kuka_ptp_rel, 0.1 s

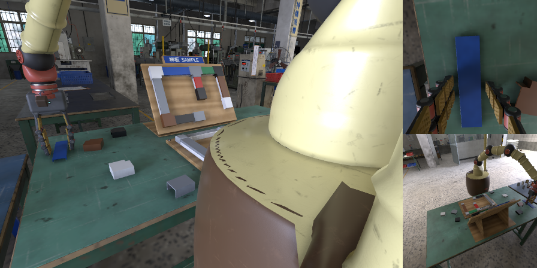R joints -11 52 25 55 0 48 29, 766 140 23, 0 0 -100, -31 -95 0, 52. Torso joints 287. Base. Camera 9 291 307, 61 -71 -36, -75 -66 2

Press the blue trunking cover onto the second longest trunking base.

PTP_REL {A1 -0.05, A2 0.21, A3 -0.11, A4 -0.17, A5 -0.07, A6 0.20, A7 0.10}
GRIP(12.2)
